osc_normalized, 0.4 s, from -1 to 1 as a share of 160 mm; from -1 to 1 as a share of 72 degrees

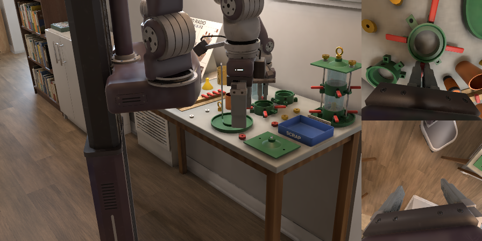R 190 -395 332, 0 0 -100, 34 94 0, 94. L 461 362 39, 0 0 -100, -98 18 0, 11. Base. Camera 0 -1175 686, 7 91 -42, 99 -10 -6

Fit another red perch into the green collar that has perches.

[-0.003, 0.000, 0.000, 0.000, 0.000, 0.000, -1.00, 0.000, 0.001, -0.052, 0.000, 0.000, 0.000, 1.00, 0.000, 0.000, 0.000]
